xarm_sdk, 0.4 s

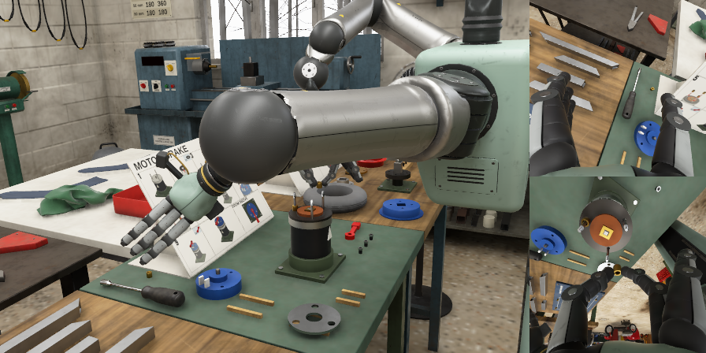R 362 15 222, -15 21 -97, -83 -56 1, 8, tips 0 -14 145, 23 89 140, 0 12 146, -23 82 143. L 553 339 203, 77 16 -62, 29 -95 12, 126, tips 0 76 145, 23 -74 147, 0 -74 147, -23 -74 147. Base. Camera -50 987 543, 47 -84 -28, -88 -48 -5
right.set_servo_cartesian([361.6, 14.9, 221.8, 179.4, 15.0, -56.2])
right.set_gripper_position(56)
right.move_thumb(0.0, -14.1, 144.7)
right.move_index(23.0, 88.6, 140.3)
right.move_middle(0.0, 11.9, 146.4)
right.move_ring(-23.0, 81.7, 143.3)
left.set_servo_cartesian([553.5, 338.6, 203.3, 169.1, -51.1, 25.7])
left.set_gripper_position(850)
left.move_thumb(0.0, 75.7, 144.9)
left.move_index(23.0, -74.1, 146.5)
left.move_middle(0.0, -74.1, 146.5)
left.move_ring(-23.0, -74.1, 146.5)
base.move(0.0, 0.0, 0.0)

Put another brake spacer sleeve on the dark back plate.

right.set_servo_cartesian([373.9, 30.9, 206.1, 179.6, 15.3, -59.7])
right.set_gripper_position(0)
right.move_thumb(0.0, -10.9, 143.6)
right.move_index(23.0, 93.0, 137.6)
right.move_middle(0.0, 6.8, 145.4)
right.move_ring(-23.0, 87.8, 140.1)
left.set_servo_cartesian([553.0, 338.2, 203.8, 169.0, -51.2, 25.7])
